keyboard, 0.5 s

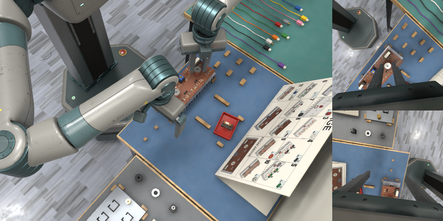R -14 802 318, 0 100 0, -77 0 64, 128. L 109 822 511, 0 100 0, 99 0 13, 30. Base. Camera 920, 0 92 40, 100 0 0

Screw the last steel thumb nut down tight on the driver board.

L> q61
